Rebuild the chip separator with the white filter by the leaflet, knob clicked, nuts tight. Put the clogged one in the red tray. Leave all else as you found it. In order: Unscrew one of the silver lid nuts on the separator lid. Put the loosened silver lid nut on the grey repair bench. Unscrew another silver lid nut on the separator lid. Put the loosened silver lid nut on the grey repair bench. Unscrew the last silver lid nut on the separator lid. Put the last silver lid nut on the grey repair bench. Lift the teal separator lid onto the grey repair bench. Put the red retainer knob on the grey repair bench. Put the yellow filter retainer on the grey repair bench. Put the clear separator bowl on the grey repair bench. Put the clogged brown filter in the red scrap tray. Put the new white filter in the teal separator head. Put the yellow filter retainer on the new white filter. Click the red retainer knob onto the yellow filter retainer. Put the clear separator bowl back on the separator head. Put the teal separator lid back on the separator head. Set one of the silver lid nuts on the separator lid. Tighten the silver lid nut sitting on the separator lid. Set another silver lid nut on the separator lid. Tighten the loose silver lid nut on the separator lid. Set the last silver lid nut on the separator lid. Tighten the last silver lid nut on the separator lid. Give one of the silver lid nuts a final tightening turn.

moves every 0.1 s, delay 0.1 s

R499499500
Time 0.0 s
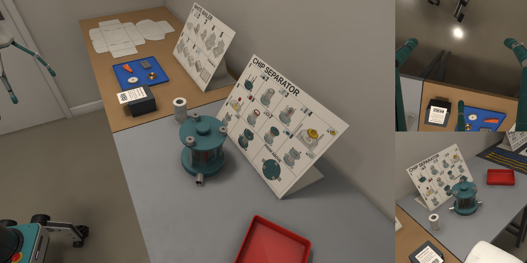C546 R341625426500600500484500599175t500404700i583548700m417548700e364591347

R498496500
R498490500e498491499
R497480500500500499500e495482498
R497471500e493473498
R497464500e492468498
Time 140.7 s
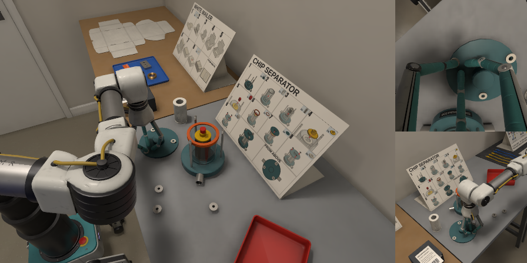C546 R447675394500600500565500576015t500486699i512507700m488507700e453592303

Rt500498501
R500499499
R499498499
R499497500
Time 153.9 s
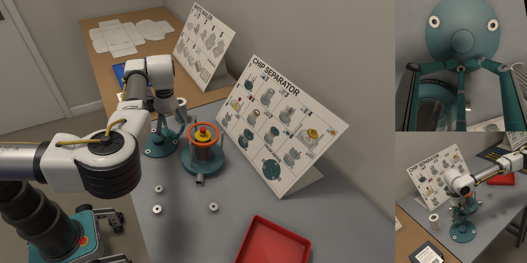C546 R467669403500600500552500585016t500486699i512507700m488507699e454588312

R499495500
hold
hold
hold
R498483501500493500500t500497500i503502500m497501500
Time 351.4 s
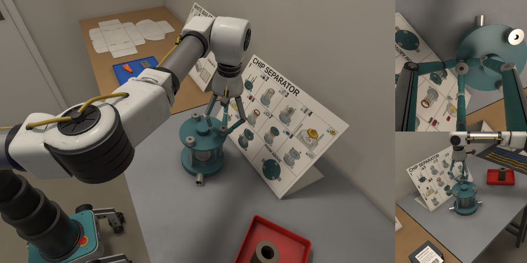C546 R513637380500600500439500579022t500484698i515509699m484510698e454570308

R498500501500583500500
R498499501500583500500t500510497i480493493m517489493e500497502
R498499501500583500500i481493493
R498499501500583500500m516490494
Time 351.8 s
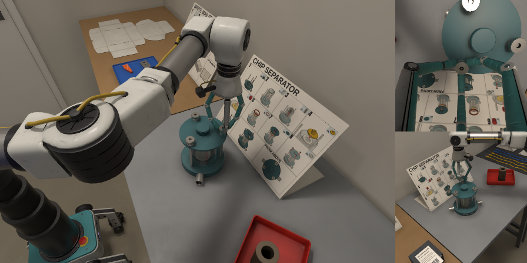C546 R513637380500600500524500597022t500484699i516509699m484510698e454569309

R498500501500583500500e500497501
R498500501500583500500
R499500502500583500500
R499500502500583500500i480493493m517489494
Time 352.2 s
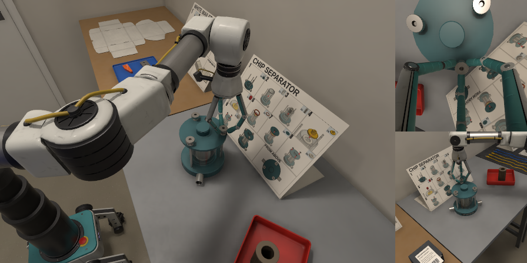C546 R513637380500600500591500542022t500484699i515509699m484510698e454568309

R499500501500583499500
R499500501500583499500
R500500501500583499500
R500500501500583500500
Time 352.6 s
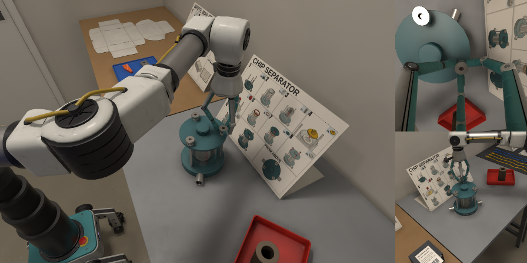C546 R513637380500600500590500456022t500484699i515509699m483509698e454568309

R500500501500583500500
R500500500500583500500i482492493m518491493
R500500500500579500500
R499500500500559499500
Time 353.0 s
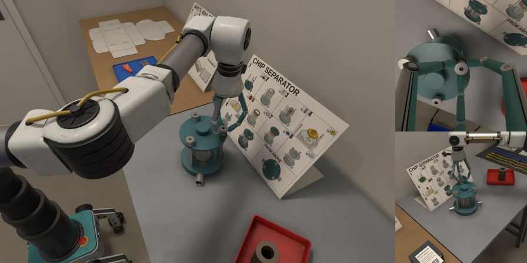C546 R513637380500600500522500402022t500484699i514509698m483509698e454569310

hold
Rm519490493
hold
hold
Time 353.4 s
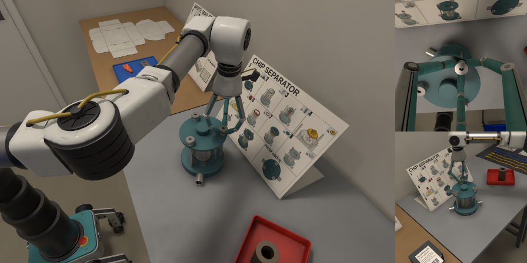C546 R513637380500600500482500402022t500484699i515509698m483509698e454569310

R499499500500500500500
Rt500508498i486493495m515493495
R499499500500499500500t500503499i495498498m505498498
R499499500500498500500t500499500i500501500m499500500
R498499500500496500500t500499500i501501500m499500500
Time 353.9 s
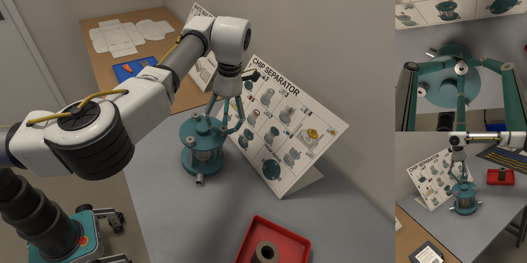C546 R513637380500600500482500402023t500483699i515509699m483510698e454569310

R498498499500491500500t500498500i502501500m499501500
R497498500500471500500t500498500i502501500m499501500
R498498500500449500500t500494500i505503500m496503500
R498498501500431500500t500493500
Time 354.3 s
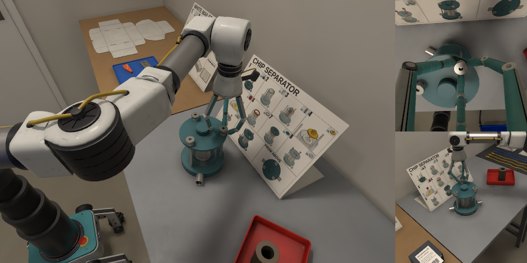C546 R513637380500600500498500400029t500480699i517510699m481511699e454570309

R498498501500423500500i504502501m498502501
R498498500500420500500m499501501
R498499500500418500500
R498498500500418500500
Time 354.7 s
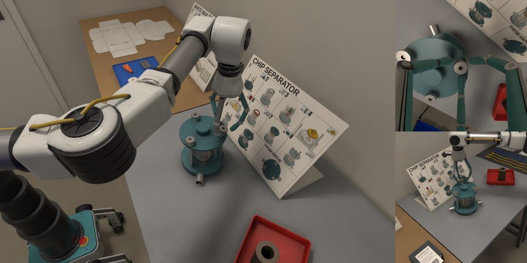C546 R513637380500600500579500438040t500473699i522513700m477513699e454572309

R498499501500418500500e499483501
R498498501500418500500
R499498500500418500500
R498498500500418500500e500497501
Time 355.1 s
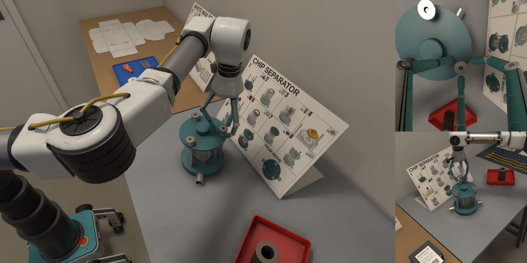C546 R513636380500600500599500511040t500473699i522513700m477513700e454568309

R499500500500418500500
R499499500500418500500
R498498501500418500500e500504501
R498498500500418500500
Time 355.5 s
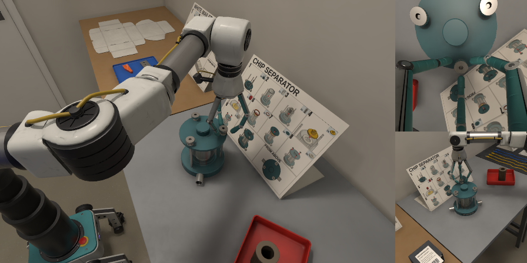C546 R513637380500600500554500584040t500473699i522513700m477513700e454569309

R498499500499418500500
R498499500499418500500e500504502
R498499501500418500500
R499498501500418500500e500501503
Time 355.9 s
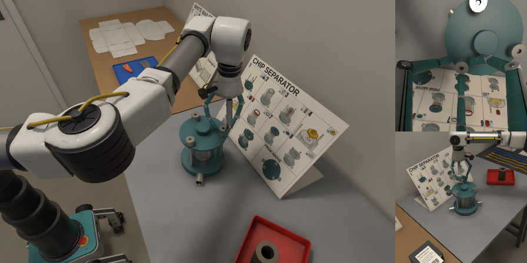C546 R513637380500600500470500595040t500473699i522513700m477513700e454570309

R499498501500418500500
R499498501500418499500
R498499501500418499500e501504501
R498499500500418500500
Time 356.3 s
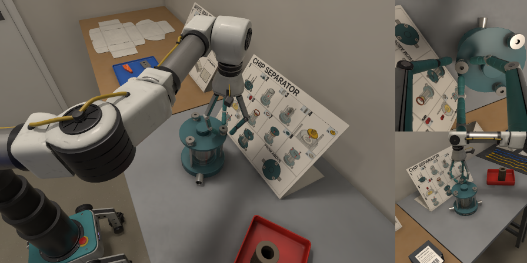C546 R513636380500600500407500537040t500473699i522513700m477513700e454571309

R498499500500422500500e500500501
R498498500500442500500
R498498501500466500500
hold
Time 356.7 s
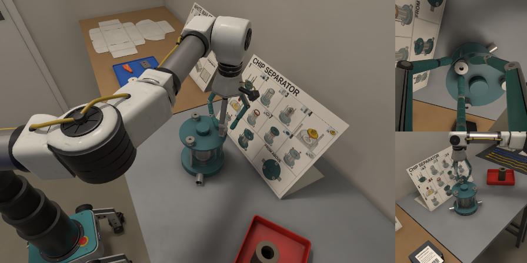C546 R513636380500600500408500462040t500473699i522513700m477513700e454570309

hold
hold
hold
Rt500501501i497498500m502498500
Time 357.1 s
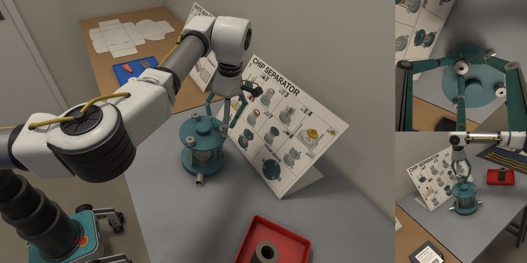C546 R513636380500600500411500455040t500473699i522513700m477513700e454571309

R498499500t500507501i496497500m504497500
Rt500505500i496497500m504497500
Rt500506500i495498500m504498500
Rt500501500i499500500m501500500
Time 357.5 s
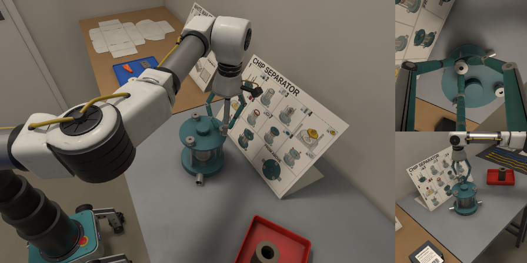C546 R513637380500600500411500455028t500479699i518510700m481510699e454571309

Rt500506498i494497498m507497498
Rt500512496i486492495m515492495
Rt500514496i483490494m517490494
R498498501500504500500t500513496i483490494
R498498500500525499500m517490494
R498498500500549499500t500513496i482491493
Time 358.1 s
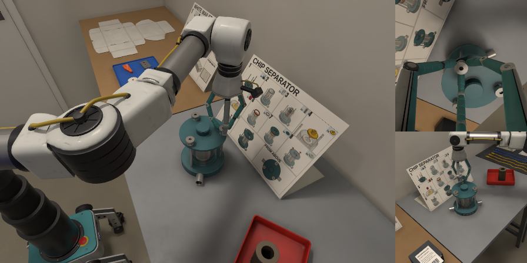C546 R513637380500600500410500457022t500483699i515508699m484509699e454571309

R498498500500568500500m517489493e500499501
R498498500500577500500t500514496i481491493
R499498501500581500500m518489493
R498498501500582500500t500515495i479489492m520488492e500499502
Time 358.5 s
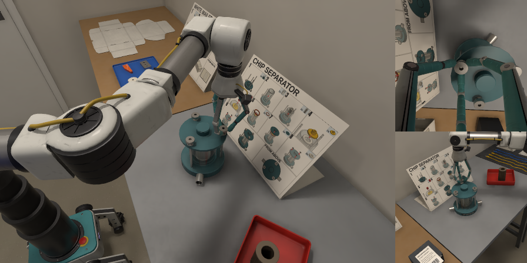C546 R513637380500600500406500535022t500483699i515509699m484509699e454570309

R498498501500583500500t500517494i477488490m522487490
R498498501500583500500i476488490m522486490
R499498501500583500500e500497503
R499498501500583500500i475488490m522486491
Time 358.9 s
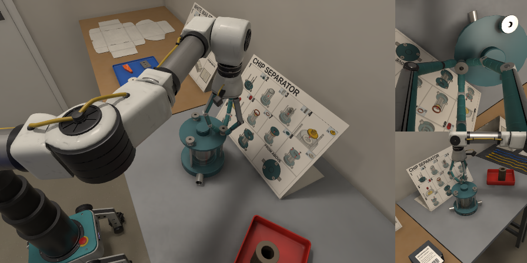C546 R513637380500600500458500591022t500484698i516508699m485509699e454570309

R499498501500583499500
R499498501500583499500e500498501
R499498501500583499500
R499498501500583500500e500495501
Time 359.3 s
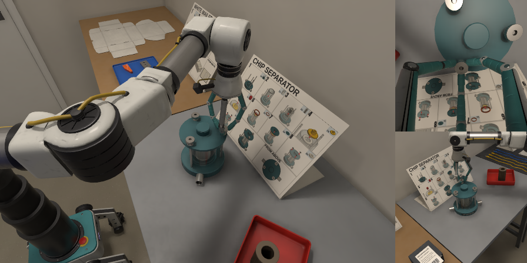C546 R513637380500600500545500590022t500483698i516508699m485509699e454569309

R499498501500583500500
R500498500500583500500
R500498500500583500500e501498501
R499498500500583499500i475490490
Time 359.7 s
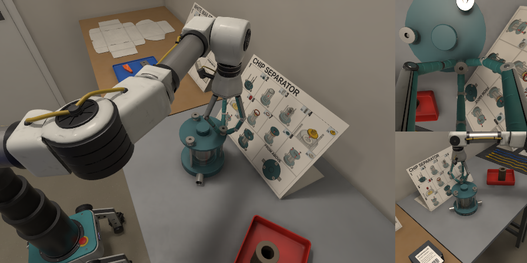C546 R513637380500600500598500521022t500483699i515508699m485509699e454568309

R499498500500583499500e499495501
R499498500500583499500
R499498500500583500500
R499498499500583500500e499496501
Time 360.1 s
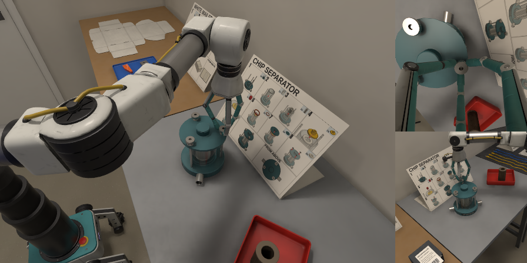C546 R513637380500600500578500437022t500483698i515509699m484508699e454567309

R499498499500583500500
R499498500500579499500
R498498500500558499500
R498498500500534500500i477488490m524488490
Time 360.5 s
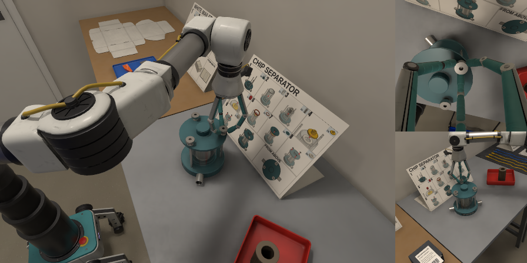C546 R513637380500600500502500400022t500483698i514509699m484508699e453565309

R498498500500515500500
hold
hold
hold
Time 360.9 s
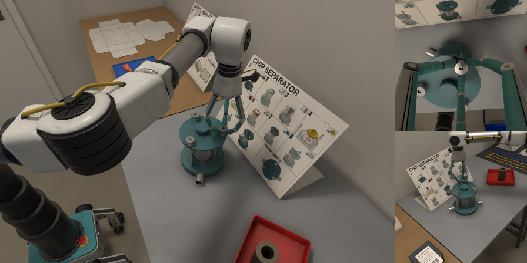C546 R513637380500600500482500402022t500483698i515508699m484509699e453565309

R498498500500499500500t500513496i482492493m518490493
R498497500500498500500t500504499i494497498m506497498
R498498500500496500500t500499500i501500500m499500500
R498498500500491500500t500499500i501501500m499501500
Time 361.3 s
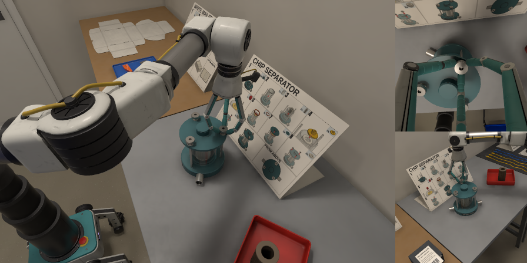C546 R513637380500600500483500401024t500482699i516509699m483509699e453565309

R498498500500471500500t500499500i501501500m499501500e500501502
R498499500500449500500t500498500i502501500m499501500
R499499500500432500500t500495500i505503500m496503500e500502502
R499499500500423500500t500493500i505503500
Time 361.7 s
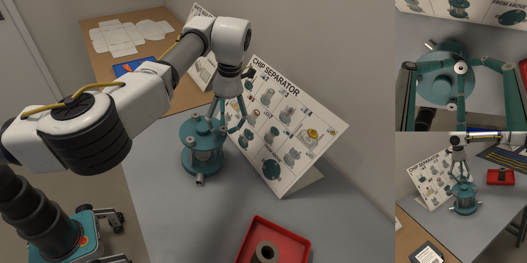C546 R513637380500600500526500403030t500479699i519511699m481511699e453566309

R499498501500420500500t500495500m496502500
R498499501500418500500i502501500
R498499501500418500500e501506501
R498499501500418500500
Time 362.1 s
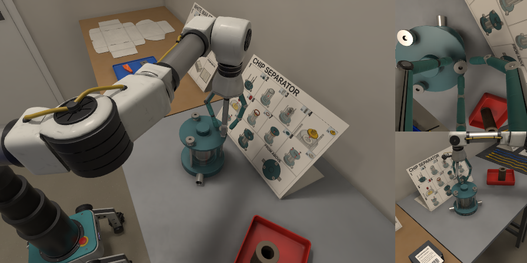C546 R513637380500600500591500457039t500474699i523513699m477513699e454568309

R498498500500418500500
R498499500500418500500e500504500
R498499500500418500500
R498498501500418500500
